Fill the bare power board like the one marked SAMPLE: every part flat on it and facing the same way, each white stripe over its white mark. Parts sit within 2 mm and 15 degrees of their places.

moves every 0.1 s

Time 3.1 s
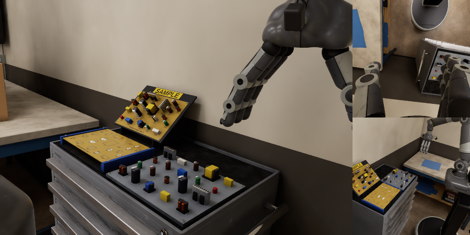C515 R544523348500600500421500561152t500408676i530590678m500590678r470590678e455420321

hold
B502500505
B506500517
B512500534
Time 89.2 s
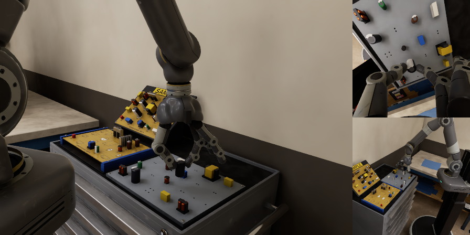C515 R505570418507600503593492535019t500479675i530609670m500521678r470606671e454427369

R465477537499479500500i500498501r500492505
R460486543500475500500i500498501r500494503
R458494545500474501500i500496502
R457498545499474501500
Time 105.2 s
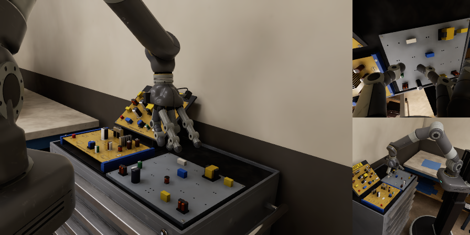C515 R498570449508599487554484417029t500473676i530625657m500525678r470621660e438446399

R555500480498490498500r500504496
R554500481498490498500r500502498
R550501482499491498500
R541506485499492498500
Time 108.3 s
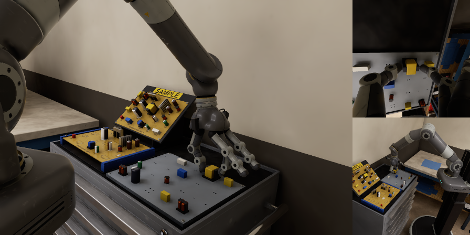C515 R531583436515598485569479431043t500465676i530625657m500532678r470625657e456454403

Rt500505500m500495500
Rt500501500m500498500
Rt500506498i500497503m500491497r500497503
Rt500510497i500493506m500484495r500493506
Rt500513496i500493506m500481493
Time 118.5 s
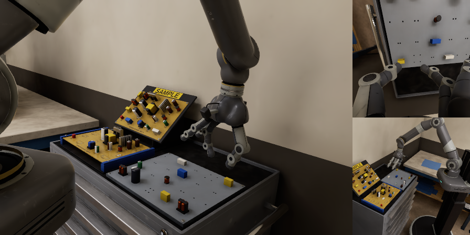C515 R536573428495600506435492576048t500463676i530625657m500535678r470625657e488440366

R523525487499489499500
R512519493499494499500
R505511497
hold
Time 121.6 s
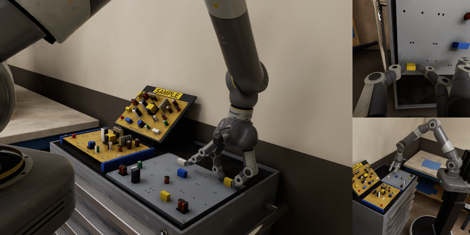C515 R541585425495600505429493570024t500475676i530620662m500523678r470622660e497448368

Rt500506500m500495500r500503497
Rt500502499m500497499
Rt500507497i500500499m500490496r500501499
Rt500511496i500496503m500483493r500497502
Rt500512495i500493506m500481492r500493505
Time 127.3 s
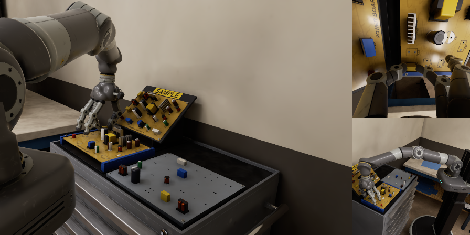C515 R433581516495600495429493429018t500478675i530594677m500520677r470595676e446492423

Rt500499500m500501500
Rt500497500m500502500
Rt500496500m500503499
Rt500496500
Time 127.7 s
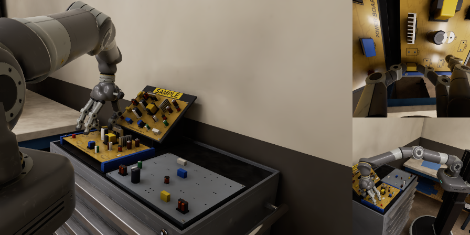C515 R433581516495600495429493429023t500476675i530594677m500523678r470595676e446492423

Rt500496500m500502500
Rt500496500
R500498499
R500492499i500506497r500505498
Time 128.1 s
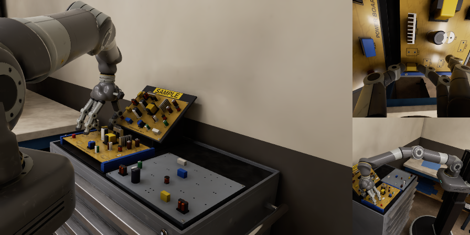C515 R433581516495600495429493429029t500473675i530594677m500525678r470595676e446492423

R502485498i500517491m500501500r500517491
R506479493i500520488r500520488
R510477485i500516490r500518488
R517480475i500515489r500514490
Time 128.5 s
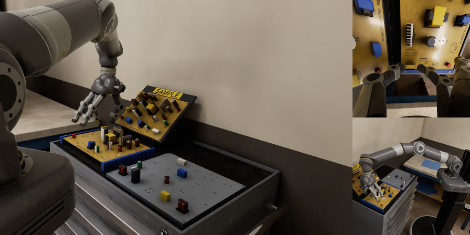C515 R435573513495600495430493429031t500472675i530612666m500526678r470614665e449482420

R523486466i500511492r500510493
R528493460i500508494r500506495
R530498456
R531500454i500501499r500502498
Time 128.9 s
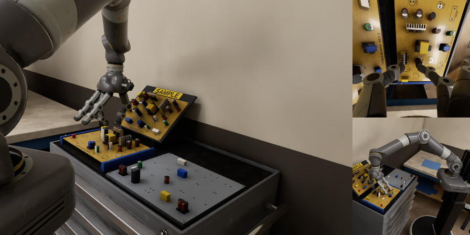C515 R446569496495600496429494429031t500472675i530624658m500526678r470622659e462463408

R532500453i500501499r500504496
R533500452i500502498r500504496
R533499452
R532499452r500504496
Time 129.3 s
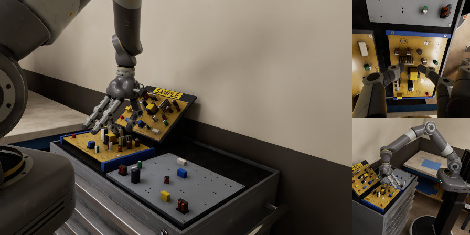C515 R459569474495600496429494429031t500472675i530623659m500526678r470622660e471449393

R532501453r500503497
R531504454
R530509457
R524516465
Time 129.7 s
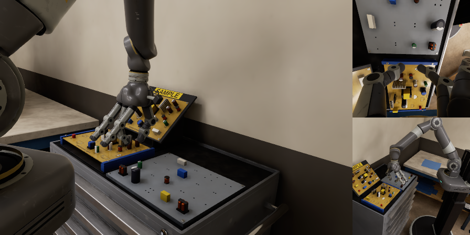C515 R472571453495600496429493429031t500472675i530623659m500526678r470621660e476440379

R517521474
R510520486r500503497
R505514494
R502507497
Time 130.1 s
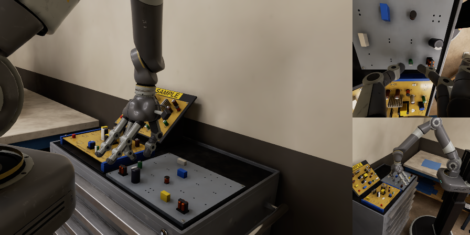C515 R477579446495600495429493430031t500472675i530623659m500526678r470620661e479441378

Rr500503497
hold
hold
R500503500t500504500i500502498m500496500r500505495
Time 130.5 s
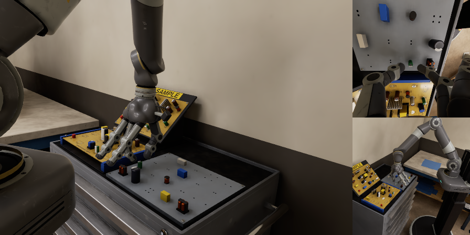C515 R477580445495600495429493430031t500472675i530623659m500526678r470619662e479441378

R500506500
R500509500500499499500m500496500
R500510501t500501500
R499509500500500500500t500504499i500501499m500494498r500503497
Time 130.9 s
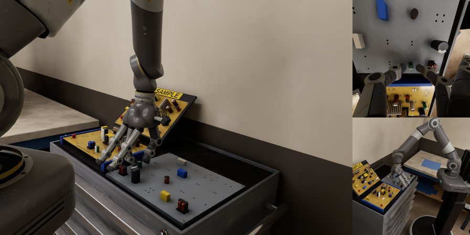C515 R477584445495600495430493429023t500475675i530622660m500522678r470619662e480443380

R500507500t500501500i500503497m500499500r500506495
Rt500503499i500501499m500495498r500504496
Rt500500501i500503497m500501500r500506495
Rt500503499i500502498m500495499r500501499
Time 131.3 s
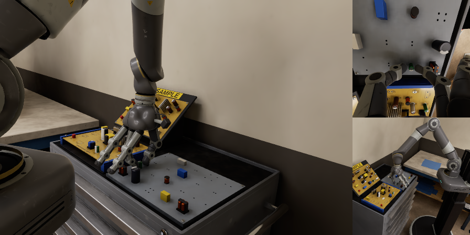C515 R477585445495600495430493429018t500477675i530620661m500518676r470623658e480444381

Rt500499500i500504496m500502501r500502498
R500500500t500502501m500501502r500501499
Rt500503501m500499502
Rm500497501
Rt500505500m500495500
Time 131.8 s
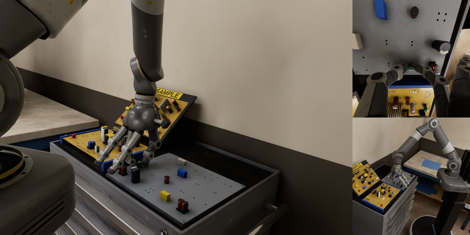C515 R477585445495600495430493429014t500480676i530620661m500517678r470625657e480444381

Rt500505500m500494500
Rt500501500m500498500
Rt500502499i500504497m500495498r500499501
Rt500505497i500501499m500490495r500494505
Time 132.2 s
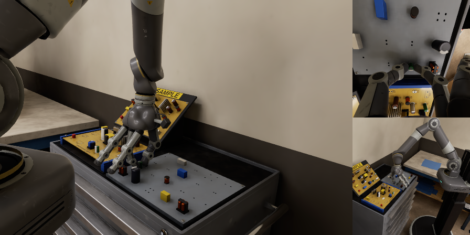C515 R477585445495600495430493429010t500481676i530621660m500515678r470624657e480444381

R500499500t500509496i500496503m500487494r500493506
R500494500i500492506r500493506
R498487501i500492506m500488495r500492506
R493480504i500492506r500492506
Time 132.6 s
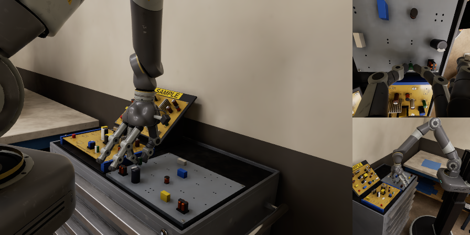C515 R476581446495600495430493429008t500482675i530614666m500514678r470615665e480443380

R486476509i500492505r500492506
R476478515i500492505r500492505
R469484519i500492505r500492505
R468496520i500492505
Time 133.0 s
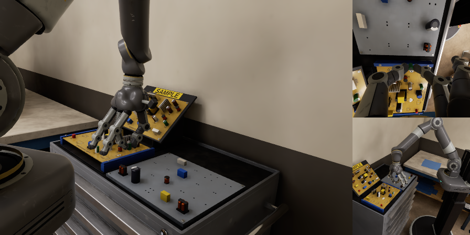C515 R466573453495600495430493429008t500482675i530605672m500514678r470605671e474440380

R473507517i500493504r500494503
R482511511
R491511506r500496502
R497506502501500500500i500498501r500495502
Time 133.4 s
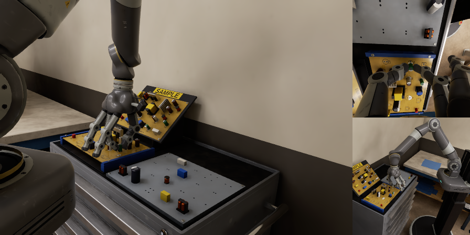C515 R459577458495600495430493429008t500482675i530599675m500514678r470600674e472444387

hold
hold
R500500499i500498500r500497501
hold
R500502500
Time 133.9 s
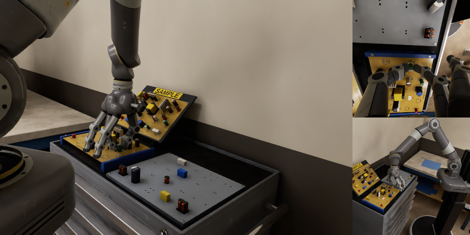C515 R459578458495600495430494429008t500482675i530596676m500514678r470595676e472444387

R500503500i500498501
R500504500
R500504499
R499504499
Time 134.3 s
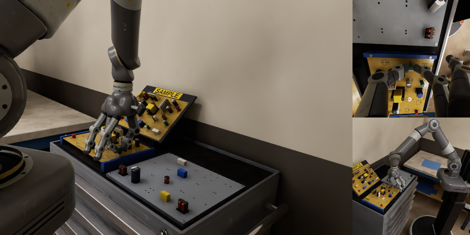C515 R459579457495600495430493429008t500482675i530594676m500514678r470594676e472445387

R500504500
R500505501
R500505501
hold
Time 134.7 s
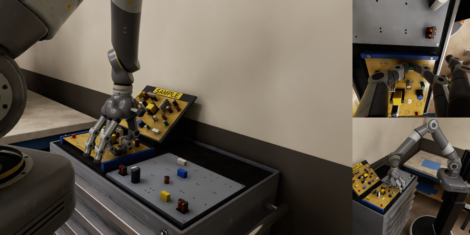C515 R459581458495600495430493429008t500482675i530594676m500514678r470594676e472446389

R500500500
hold
hold
hold
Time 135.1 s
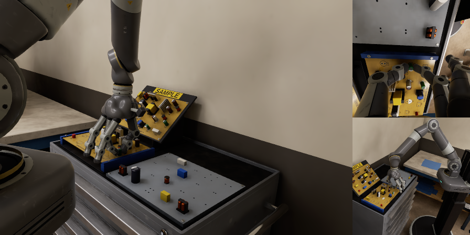C515 R459581458495600495430494429008t500482675i530594677m500514678r470594676e472446389

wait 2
Rt500507498m500489496
R500500499t500503499m500496498
Rt500499500m500501500
Rt500498500m500502500
Rt500497500m500503500
Rt500496500m500504500
Rt500493500i500513494m500508500r500513494
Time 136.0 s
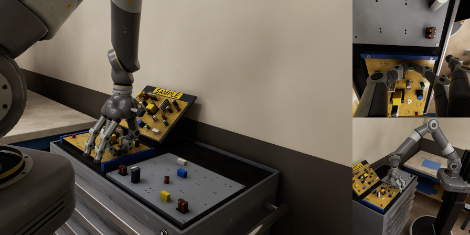C515 R459581457495600495430493429015t500479675i530594676m500517678r470594676e472445388

Rt500495500i500517491r500517491
Rt500495500i500517490r500517490
Rt500496500i500514490r500516489
Ri500514490r500514490
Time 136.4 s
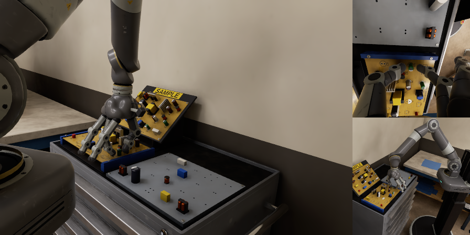C515 R459581457495600495430494429027t500474675i530613666m500524678r470613666e472445388

R500496500t500498501i500511491r500511492
R501490500i500507494
R504485496500503500500t500501500r500502498
R508483491500507500500r500502498
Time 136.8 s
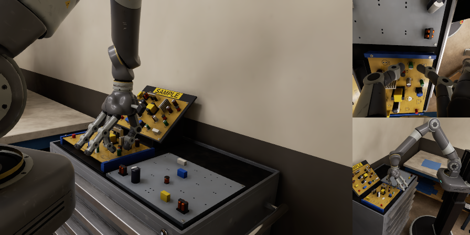C515 R459577457495600496429494430029t500472676i530624658m500524678r470623659e472443386

R515487481500513500500i500501499
R523493472500520500500t500501500r500503497
R530498464500525500500
R534499458500529500500
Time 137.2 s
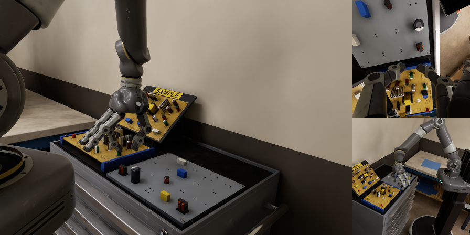C515 R468574445495600497412494453028t500473676i530624657m500524678r470622659e472436376

R536500456500531501500
R536500456499531501500
R537500456499531500500
R536500456499531500500
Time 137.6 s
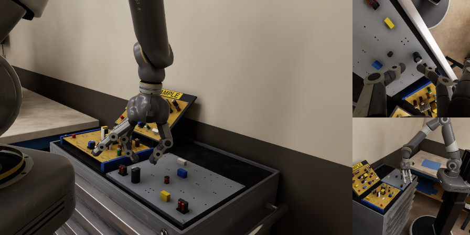C515 R484574425493600500400493499028t500473676i530624657m500524678r470622659e471429363

R535500456500530500500
R536500456500530500500
R536500457499530500500
R534500459499529500500
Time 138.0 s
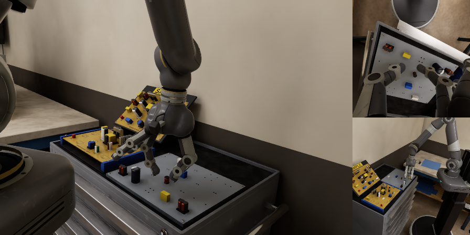C515 R499574405494600503411493545028t500473676i530624657m500524678r470622659e471426353

R528504465500524500500
R521508473500519500500
R513511484499512500500
R507511493499505500500
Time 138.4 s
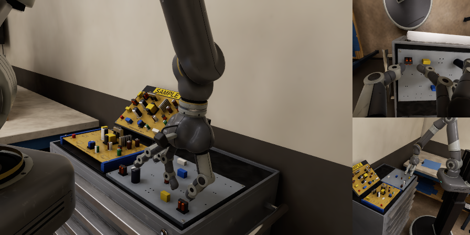C515 R508577392494600505428492569028t500473676i530624657m500524678r470622659e473426349

R503507498
R501502499500500499500
hold
R499500500
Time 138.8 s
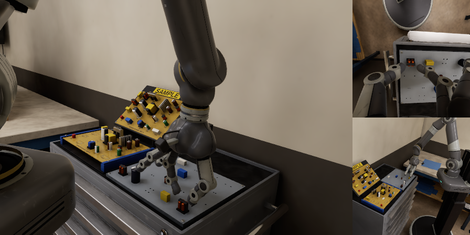C515 R509578392495600505429493570028t500473676i530624657m500524678r470622659e475427350

Rt500497500m500503500
R500502500
R500505500t500498500
R500508500
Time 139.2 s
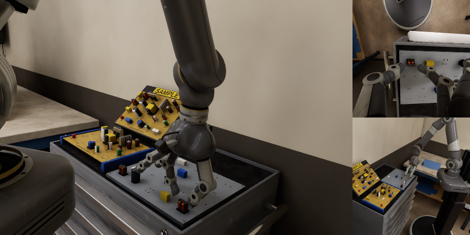C515 R508580392495600505429493570032t500471676i530624657m500527678r470622659e475427350

R500510500
R500510500
R500508500
R500504500
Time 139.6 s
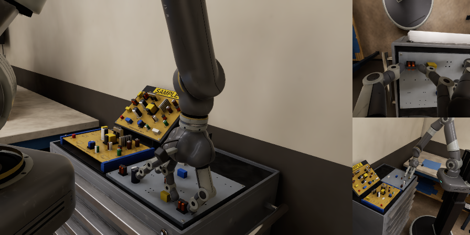C515 R509584392495600505429493570033t500471676i530624657m500527678r470622659e479429352

hold
hold
hold
Rt500505500m500495500r500503497
hold
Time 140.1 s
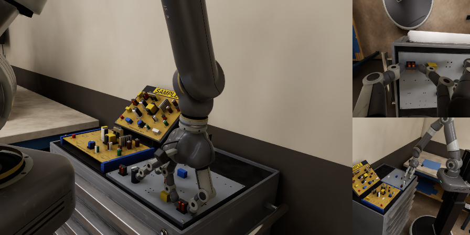C515 R509584392495600505429493570031t500472676i530624657m500526678r470622659e479429352

Rt500505500
Rt500505500m500495500r500503497
Rt500502500m500495500
Rt500503499i500499501m500495498r500503497
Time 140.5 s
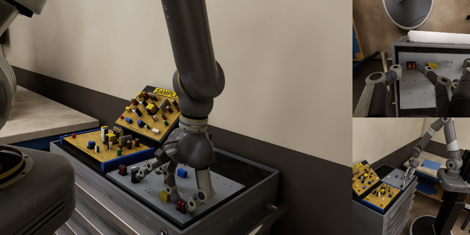C515 R509584392495600505429493570023t500476676i530624657m500522679r470621660e479429352

Rt500508497i500495505m500488495r500499500
Rt500512495i500493506m500482492r500496503
R500498500t500512495i500493506r500493505
R500492501t500513496i500492506m500482494r500495504
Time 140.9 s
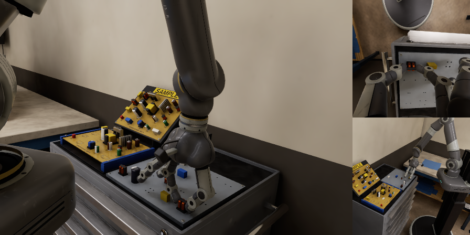C515 R509583392495600505429493570020t500477675i530618663m500521677r470611668e478429352

R498484503499499500500t500512496i500492506r500497502
R494475508499497500500i500492506r500499500
R488471518500493500500i500492505r500499501
R481471530500489500500i500492505r500496502
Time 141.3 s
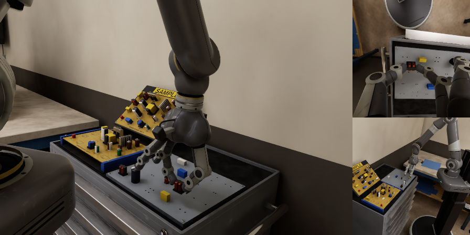C515 R505572398495600504424494565020t500477675i530608670m500521678r470609669e471425350

R475475540500485501500i500493504r500494503
R471483547500482501500i500493504r500496502
R469492550500480500500m500481493r500495503
R468497551500480500500i500495502r500494503
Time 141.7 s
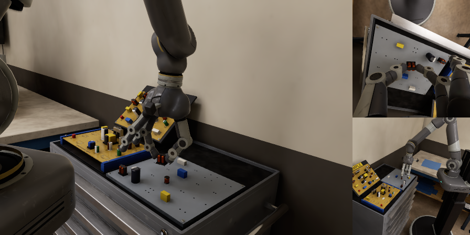C515 R493566419494600502409494541020t500477675i530600674m500521678r470602673e467425355

R467499551500480501500
R467500551500480501500i500497501r500497501
R468501551501480500500i500496501r500497501
R467501551501481500500
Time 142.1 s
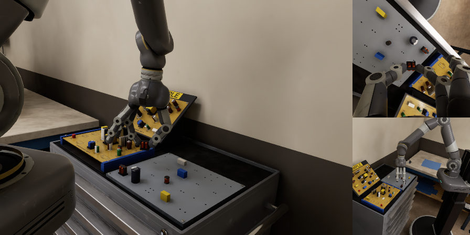C515 R479566442493600500401493511020t500477675i530595676m500521678r470597675e469431368

R467500550501480500500
R467500551501480500500
R467500551501480500500
R467500550501481500500
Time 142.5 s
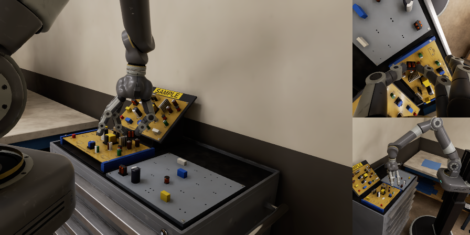C515 R466566465493600498402493480020t500477675i530594676m500521678r470596676e470440383

R467500550501481500500
R468500551501480500500
R468500551501480500500
R467500550501480500500
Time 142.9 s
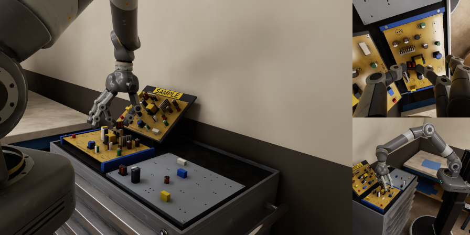C515 R452566488494600496413493452020t500477675i530594676m500521678r470596676e466454399

R468501548501481500500
R471504545501483500500
R476510538501486500500
R483518526502490500500
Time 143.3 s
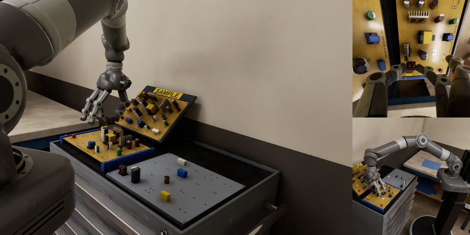C515 R441569507495600494427492432020t500477675i530594676m500521678r470596676e456472415

R490521515502494500500
R497518507
R500513502
R501506500501500500500
